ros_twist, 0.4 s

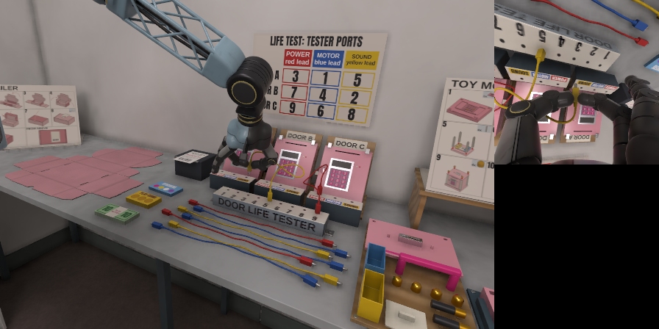R 596 532 128, 17 47 -86, -90 44 6, 5, tips 0 -16 158, 30 94 176, 0 12 160, -30 95 176. Base. Camera 375 -188 402, 27 90 -34, 96 -27 5

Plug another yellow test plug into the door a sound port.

twist: {linear: {x: 0.024, y: 0.133, z: 0.032}, angular: {x: 0.56, y: -0.28, z: 0.21}}
gripper: {position: 0.000}
thumb: {thumb_x: 0.000, thumb_y: 0.000, thumb_z: 0.000}
index: {index_x: 0.000, index_y: 0.000, index_z: 0.000}
middle: {middle_x: 0.000, middle_y: 0.000, middle_z: 0.000}
ring: {ring_x: 0.000, ring_y: 0.000, ring_z: 0.000}
cmd_vel: {linear: {x: 0.000, y: 0.000}, angular: {z: 0.000}}
